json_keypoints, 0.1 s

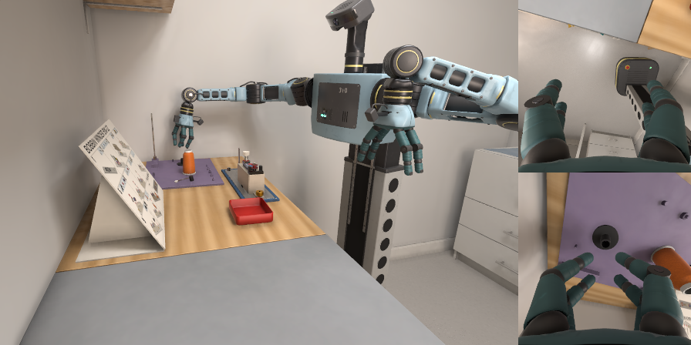R 490 -578 104, 23 4 -97, -17 99 0, 28, tips 19 -22 131, 19 22 131, -19 22 131, -19 -22 131. L 285 359 220, 0 0 -100, 0 -100 0, 112, tips 19 66 131, 19 -66 131, -19 -66 131, -19 66 131. Base. Camera 920 826 406, -49 -82 -29, -86 51 2
{"right": {"points": [462.0, -582.6, 220.9, 493.7, -601.8, 104.2, 485.6, -554.0, 104.2], "thumb": [18.5, -22.5, 131.0], "index": [18.6, 22.2, 131.0], "middle": [-18.6, 21.8, 130.9], "ring": [-18.6, -21.9, 131.0]}, "left": {"points": [285.7, 359.2, 339.6, 285.5, 293.4, 219.5, 285.4, 425.1, 219.6], "thumb": [18.6, 66.1, 131.0], "index": [18.6, -66.1, 131.0], "middle": [-18.6, -66.1, 131.0], "ring": [-18.6, 66.1, 131.0]}, "base": [0.0, 0.0, 0.000]}

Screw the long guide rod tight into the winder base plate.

{"right": {"points": [473.5, -605.1, 213.2, 522.0, -639.5, 106.2, 531.2, -591.8, 106.1], "index": [18.6, 21.8, 131.5]}, "left": {"points": [285.5, 359.2, 339.6, 285.2, 293.5, 219.6, 285.1, 425.2, 219.7]}, "base": [-0.1, -0.1, 0.000]}
